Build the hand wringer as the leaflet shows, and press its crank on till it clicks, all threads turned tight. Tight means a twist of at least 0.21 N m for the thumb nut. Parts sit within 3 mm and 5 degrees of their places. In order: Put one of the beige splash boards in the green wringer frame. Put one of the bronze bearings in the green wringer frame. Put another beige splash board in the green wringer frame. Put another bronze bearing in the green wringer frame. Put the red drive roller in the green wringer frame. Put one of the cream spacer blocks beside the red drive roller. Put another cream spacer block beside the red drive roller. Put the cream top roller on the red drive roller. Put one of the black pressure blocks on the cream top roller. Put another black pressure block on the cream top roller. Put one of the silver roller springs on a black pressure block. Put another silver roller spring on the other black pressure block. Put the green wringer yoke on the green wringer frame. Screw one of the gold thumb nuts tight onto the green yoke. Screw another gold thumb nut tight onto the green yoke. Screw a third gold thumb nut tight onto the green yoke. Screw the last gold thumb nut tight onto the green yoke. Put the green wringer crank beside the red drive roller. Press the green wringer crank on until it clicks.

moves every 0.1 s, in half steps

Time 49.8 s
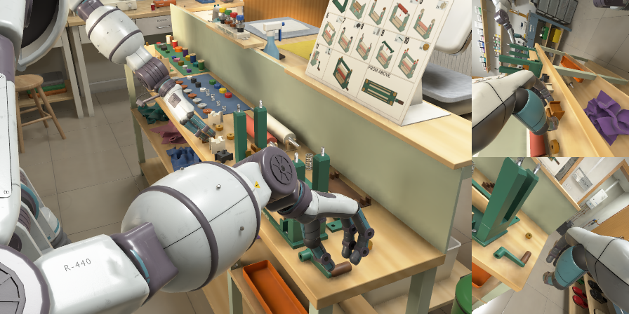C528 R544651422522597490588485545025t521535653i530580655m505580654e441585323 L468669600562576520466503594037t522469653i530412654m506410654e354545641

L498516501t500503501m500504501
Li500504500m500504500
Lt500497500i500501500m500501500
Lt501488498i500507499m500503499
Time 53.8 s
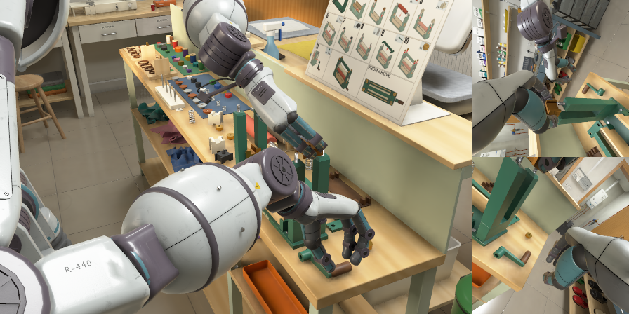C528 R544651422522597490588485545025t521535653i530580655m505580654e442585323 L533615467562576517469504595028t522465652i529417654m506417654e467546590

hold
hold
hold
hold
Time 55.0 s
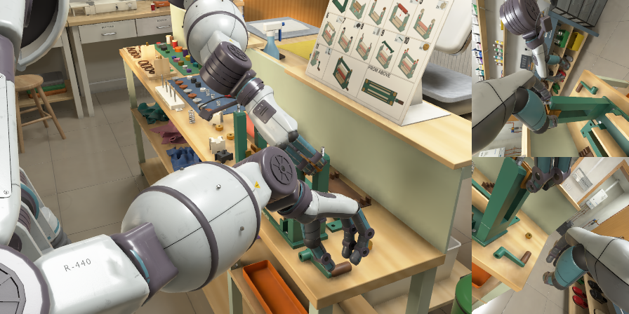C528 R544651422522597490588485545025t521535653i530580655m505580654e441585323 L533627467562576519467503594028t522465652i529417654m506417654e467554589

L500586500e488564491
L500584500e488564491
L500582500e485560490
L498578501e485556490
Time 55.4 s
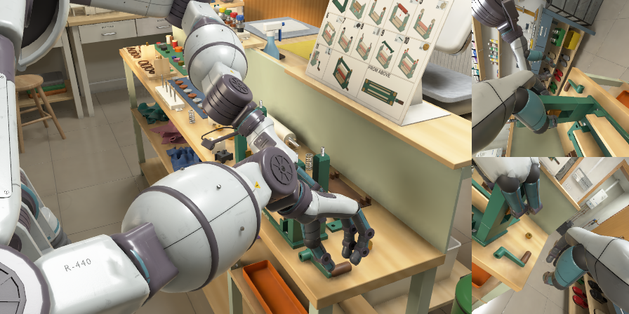C528 R544651422522597490588485545025t521535653i530580655m505580654e441585323 L533645467562576519467503594028t522465652i529417654m506417654e464567586

L500554500e489540493
L497536499e493526495
L499516498
L500504500
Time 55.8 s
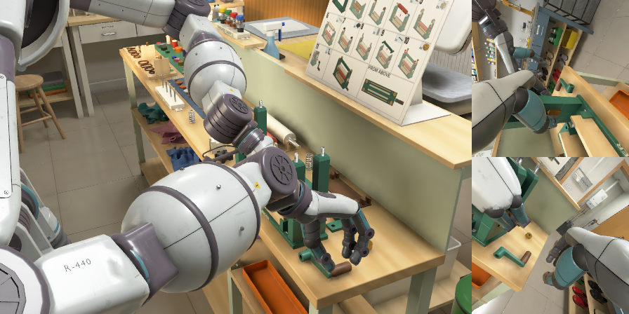C528 R544651422522597490588485545025t521535653i530580655m505580654e442585323 L533653467562576519467503594028t522465652i529417654m506417654e462573585

hold
hold
L500500500t500485496i500511497m500505498
Lt500495499i500504499m500502499
Lt500501500i500499500m500499500
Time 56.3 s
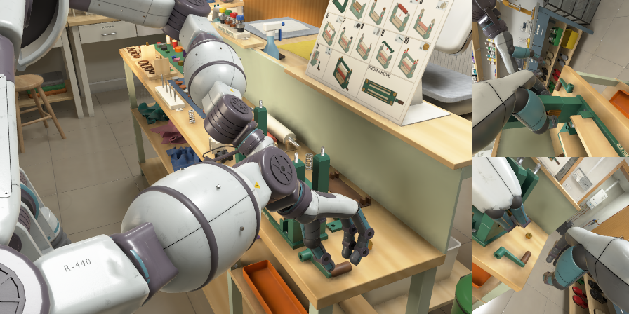C528 R544651422522597490588485545025t521535653i530580655m505580654e441585323 L533653467562576519467503594029t522466653i529417654m506417654e462573585

L500494500
L500468500i500499500m500499500
L500438500
L502410499497500499500t500501500i500498500m500498500e514436515
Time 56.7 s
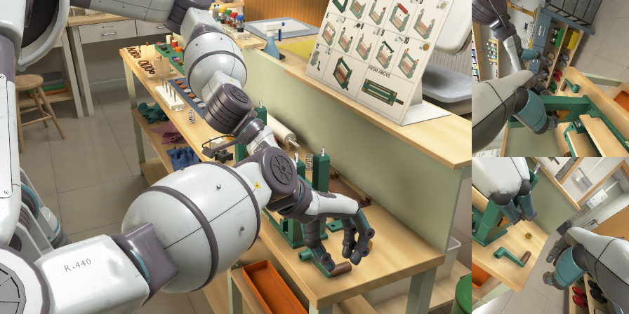C528 R544651422522597490588485545025t521535653i530580655m505580654e441585323 L533645467562576519468503595031t522467653i529415654m506415654e463569586

L503394498494500501500t500506500i500495500m500494500e514426520
L508378498488502503500t500510500i500491500m500492500e508420525
L507372505483500503500i500494500m500493500e498422536
L505374536480492502500i500496500
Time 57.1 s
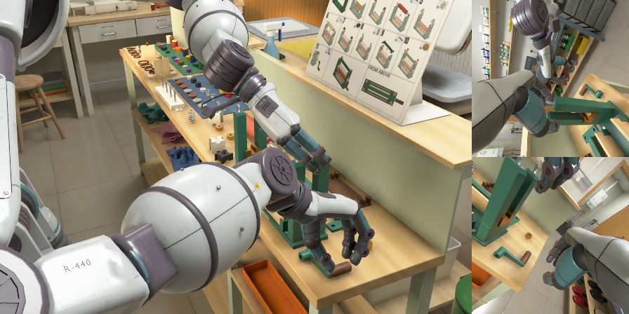C528 R544651422522597490588485545025t521535653i530580655m505580654e441585323 L534620467562578512467512594048t522476653i529407654m506407654e465554592

L498394571478482501500t499503500
L491428607476472503500
L487458628478466501500e405520595
L484482639480462502500e397526589
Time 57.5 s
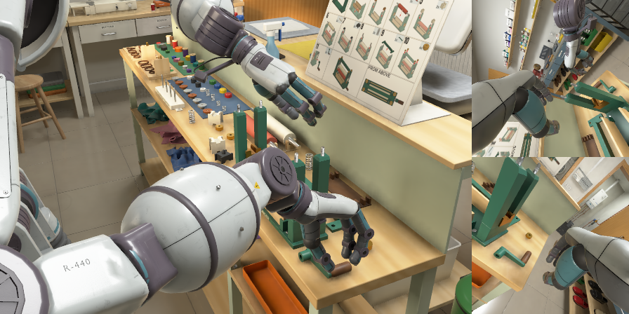C528 R544651422522597490588485545025t521535653i530580655m505580654e441585323 L532606489558580511450525583051t521478653i529406654m506406654e450551609

L483492637482460501500e394528581
L482498638483460503500e390528574
L482498638483460503500e391522567
L482496638483460503500e391514559
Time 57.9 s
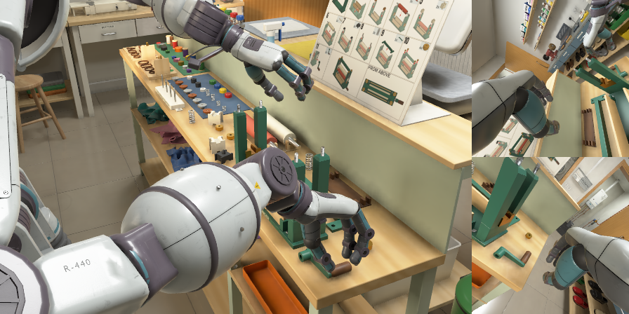C528 R544651422522597490588484545025t521535653i530580655m505580654e441585323 L527605517553583516429534562051t521478653i529406654m506406654e428556624

L482498638483460503500e393508551
L480506637482460501500e395508546
L479514635482460501500e397508537
L478530633482460501500e400512531
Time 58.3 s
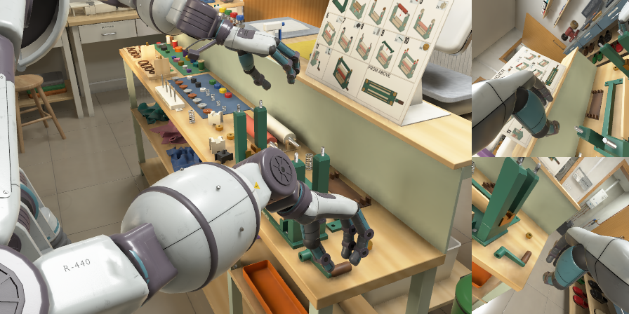C528 R544651422522597490588485545025t521535653i530580655m505580654e441585323 L522607545547587518415539535051t521478653i529406654m506406654e406558634

L478540629482460501500e406514522
L476562621482460501500e416522515
L475574615482460501500e423526508
L475584607482462501500e432528503
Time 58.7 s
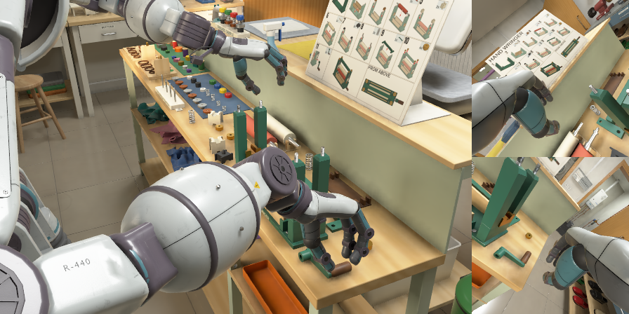C528 R544651422522597490588484545025t521535653i530580655m505580654e441585323 L517619570541589518409541504051t521478653i529406654m506406654e387561637

L475590603482464501500e440528500
L474594599484464500500e450526497
L476594598484464500500e457524498
L477590592486468499500e465524495
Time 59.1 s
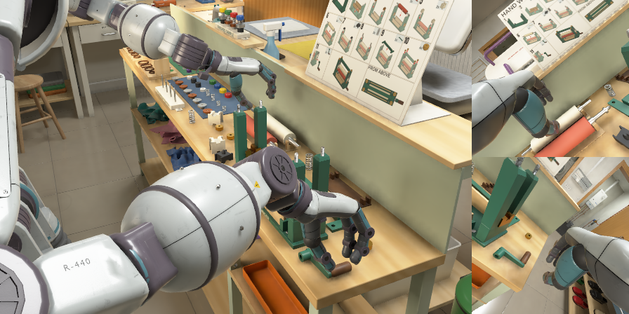C528 R544651422522597490588484545025t521535653i530580655m505580654e441585323 L511638590536592516411539476051t521478653i529406654m506406654e376566637

L478592580486472499500e474526495
L486572555490480499500
L493554527496490500500
L499530505
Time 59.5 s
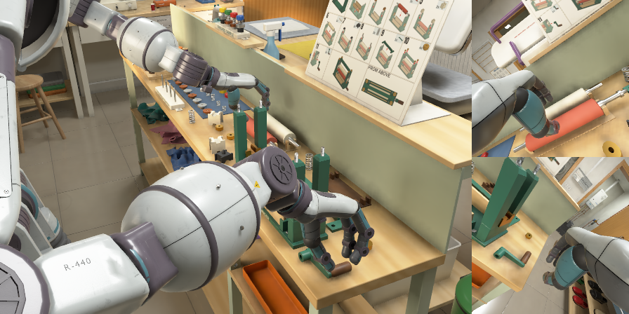C528 R544651422522597490588485545025t521535653i530580655m505580654e442585323 L508652600535593514415537464051t521478653i529406654m506406654e372571636

hold
L502500499
hold
L500504500
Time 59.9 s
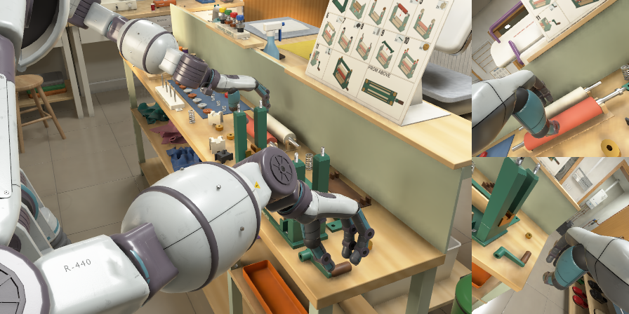C528 R544651422522597490588485545025t521535653i530580655m505580654e442585323 L508653599535593515415538464051t521478653i529406654m506406654e373572635

L501522502
L501540502
L501550502
L501546502
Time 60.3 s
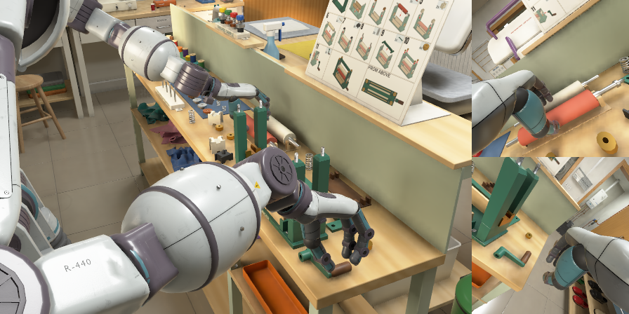C528 R544651422522597490588485545025t521535653i530580655m505580654e442585323 L509661600534593515415537464051t521478653i529406654m506406654e374575634

L500542500e508516490
L499536498e509514492
L500520500e506508494
hold
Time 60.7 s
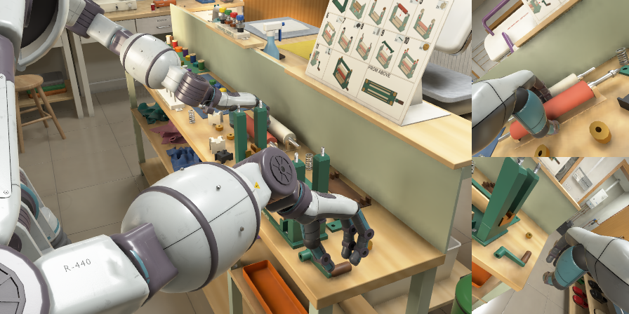C528 R544651422522597490588485545025t521535653i530580655m505580654e441585323 L508667600534593515414537464051t521478653i529406654m506406654e375578632

hold
L500500500t500499500i500501500m500501500
Lt500500501i501500500m500500501
Lt501492500i500504500m500502500
